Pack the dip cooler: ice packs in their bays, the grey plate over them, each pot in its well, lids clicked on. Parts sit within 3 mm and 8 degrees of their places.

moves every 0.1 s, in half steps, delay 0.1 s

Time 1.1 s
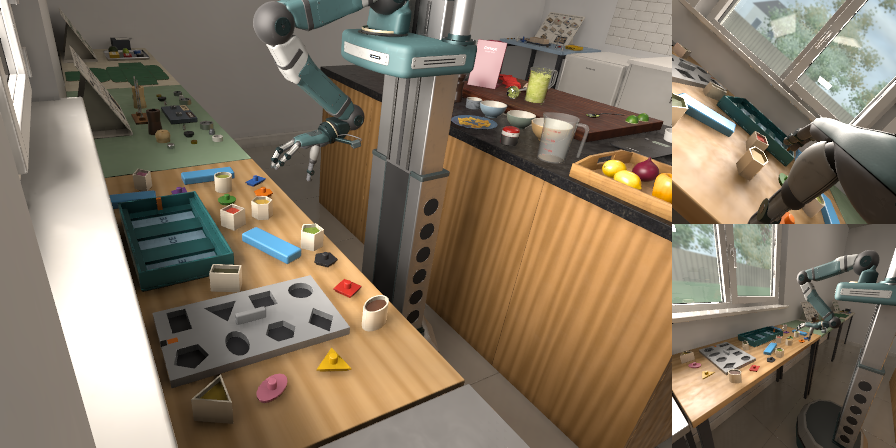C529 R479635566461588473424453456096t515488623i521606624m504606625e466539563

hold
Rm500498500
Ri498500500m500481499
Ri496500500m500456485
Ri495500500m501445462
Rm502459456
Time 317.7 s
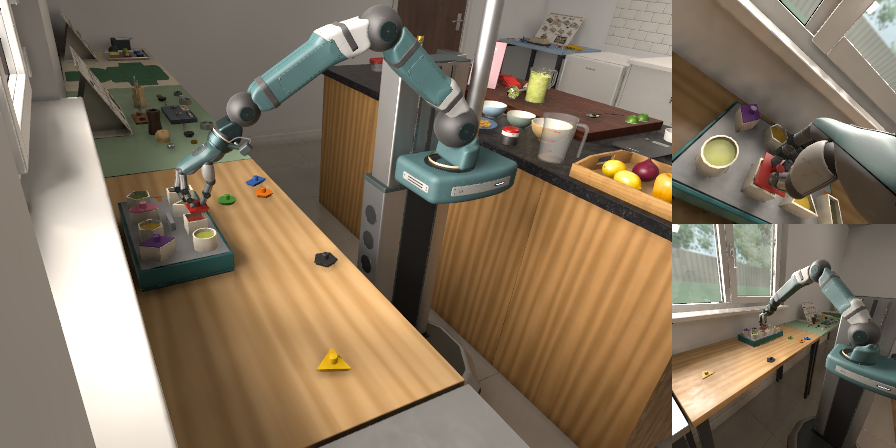C529 R426631505498600497404498472008t515535624i524557625m506559625e528537542

R498506501
hold
hold
hold
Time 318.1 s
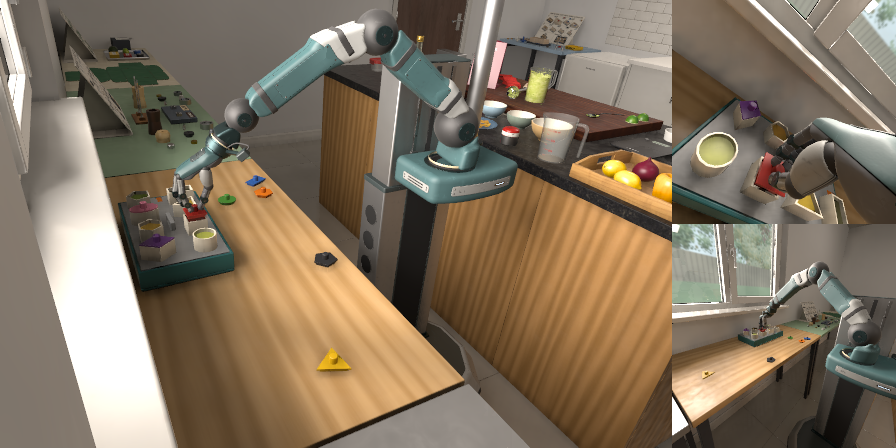C529 R425633505498600496404497473008t515535624i524557625m506559625e526538542

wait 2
R500506500
R500514500
R500518500
R500518500
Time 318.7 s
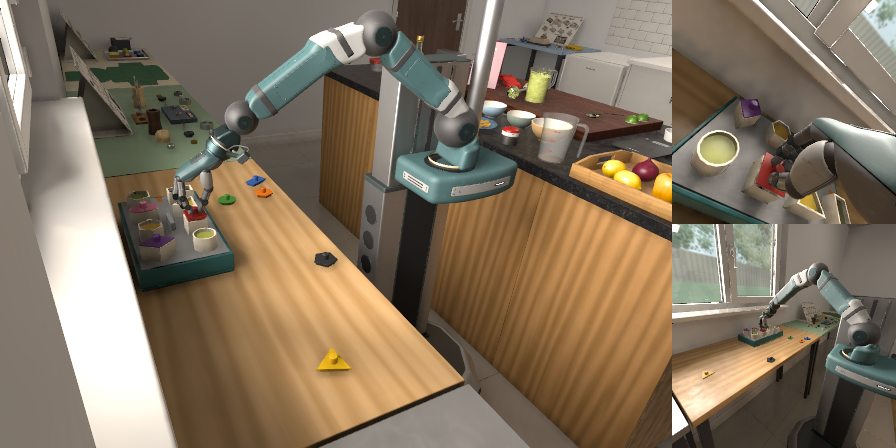C529 R425635505498600496404497473008t515535624i524557625m506559625e526539542

R501518502
R501520502
R500522500
R500520500
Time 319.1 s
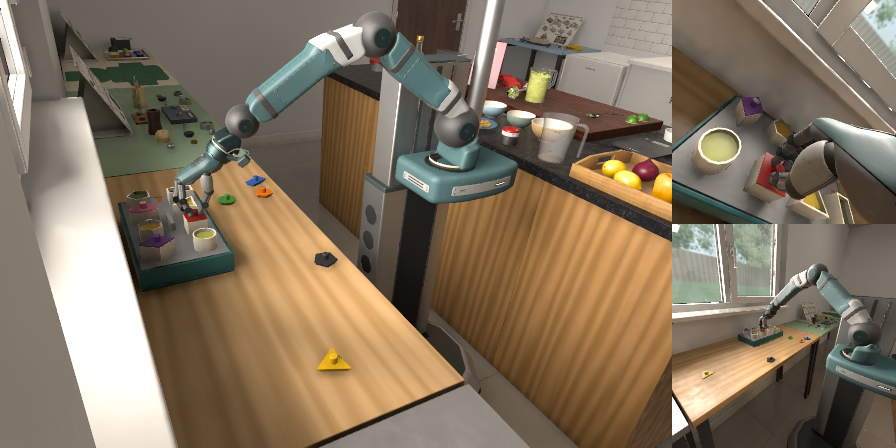C529 R425637505497600496404496473007t515535624i524557625m506559625e525540542

hold
R500518500
R500510500
R500500500
R500490500
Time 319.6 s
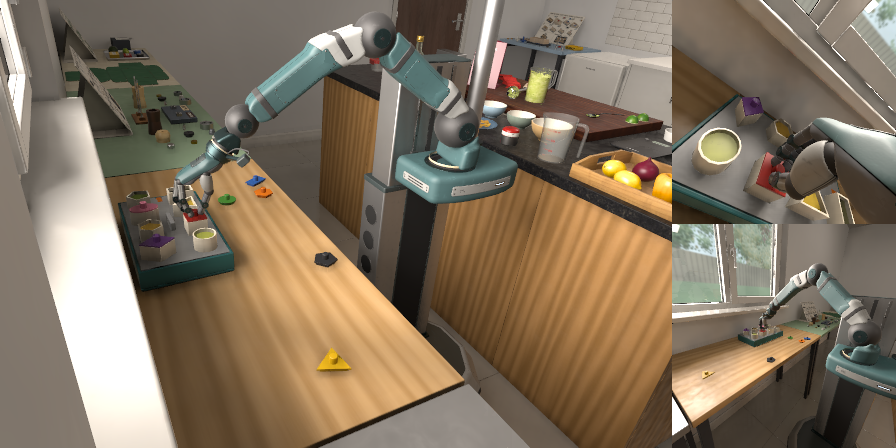C529 R425636505498600496404497473007t515535624i524557625m506559625e525540541

R501482502
R501484502
hold
hold
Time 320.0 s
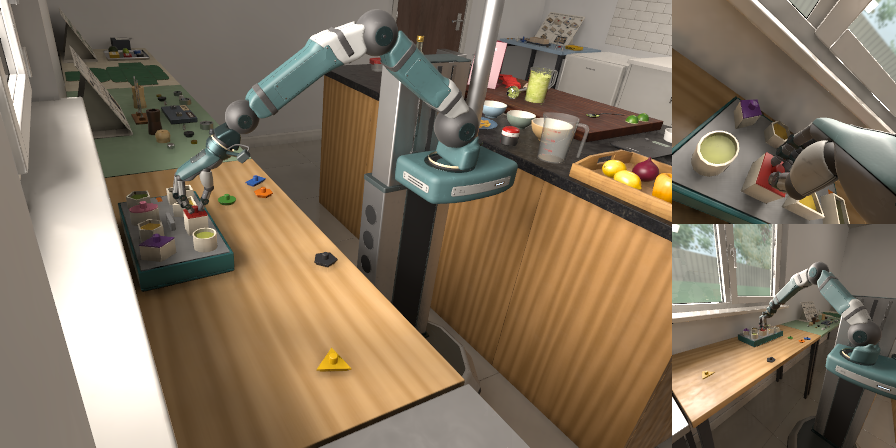C529 R426634505498600496404497473008t515535624i524557625m506559625e526539542

hold
hold
R500508500
R500516500t500506499i499497499m500498500
R500514500t500502500i500499500m500499500
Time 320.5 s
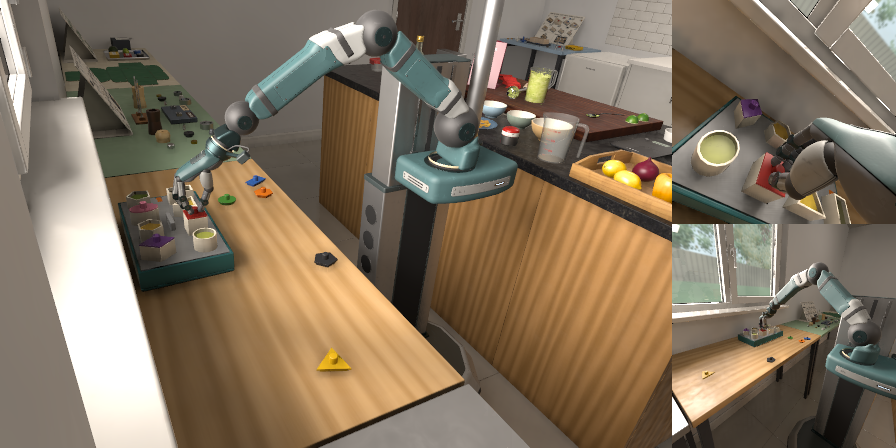C529 R425635505498600496404497473008t515535624i524557625m506559625e526539542

Rt500499500i500501500m500501500
Rt500497500i500503500m500503500
Rt500496500i500504500m500504500
Rt500496500
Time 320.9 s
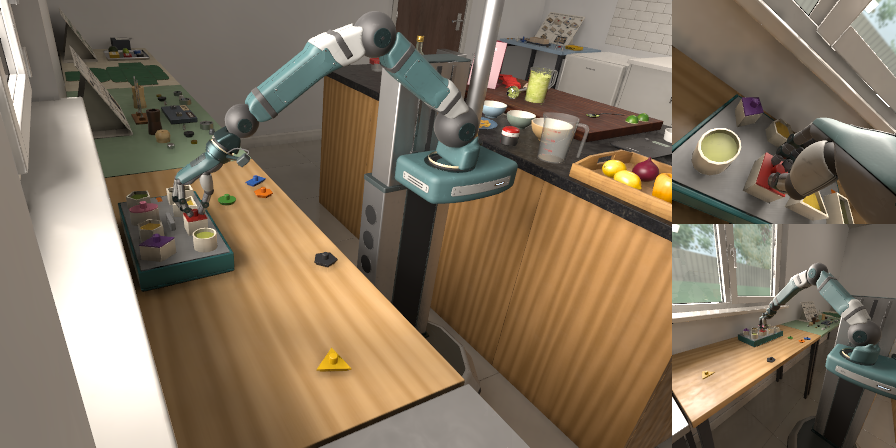C529 R425636505498600496404497473011t515534624i524559626m506561625e525539542

Ri500502500m500501500
Rt500497500
Rt500497500
hold
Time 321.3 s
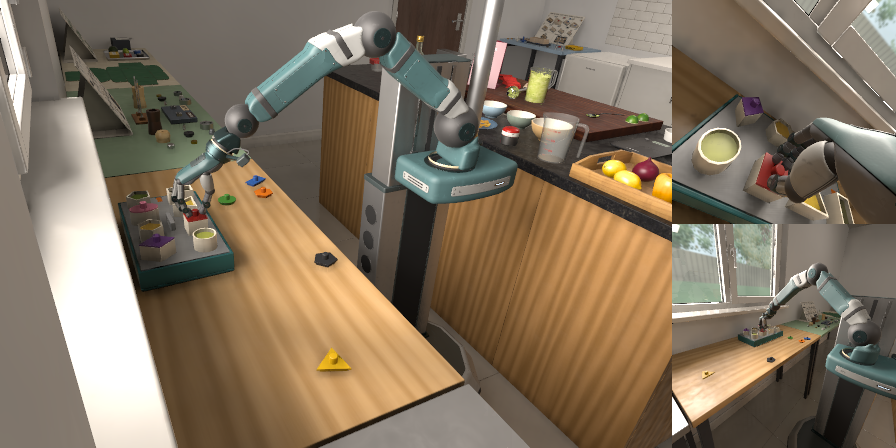C529 R425636505498600496404497473016t515531624i524562626m506563625e525539542

hold
hold
R500496500
R500480500
R504460499t500500501i500503500
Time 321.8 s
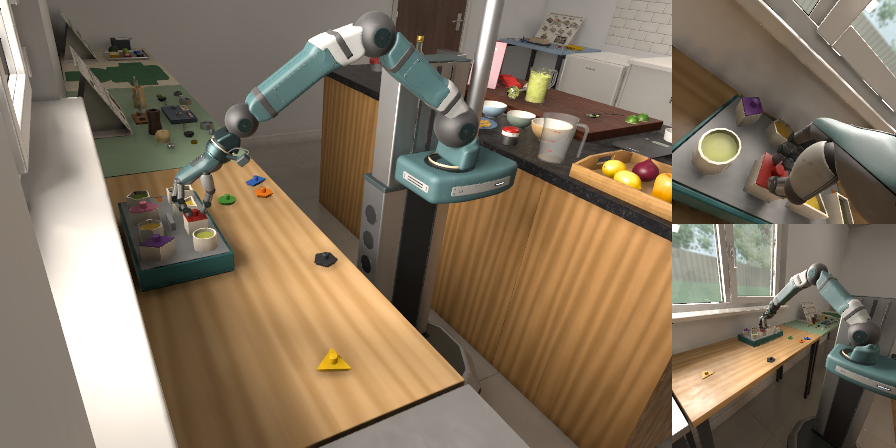C529 R425636505498600496404497473018t515529624i524562626m506563625e525539542

R530452497500498500500m500501500
R562458493502494499500t500499500i500504500m500503500
R587484489502492499500t500498500
R599510488502490499500
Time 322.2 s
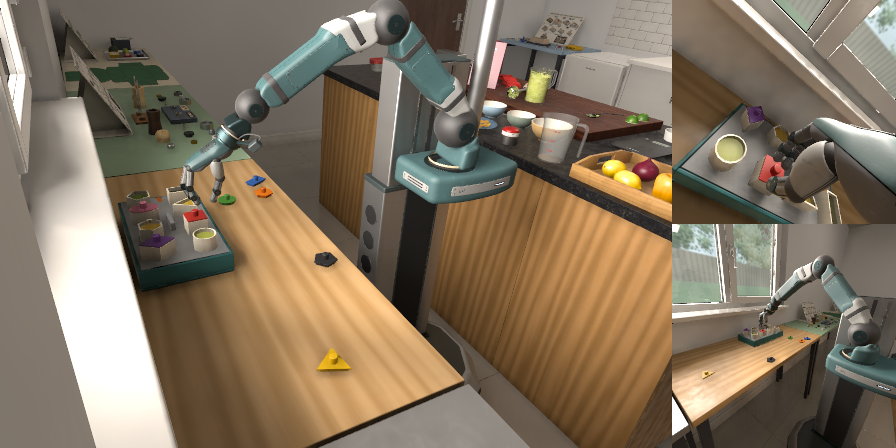C529 R434627504498600497405497470021t515529624i524565626m506565625e532532543

R603526487502490499500
R603530484502488499500
R605532486503488498500
R605532486503488498500
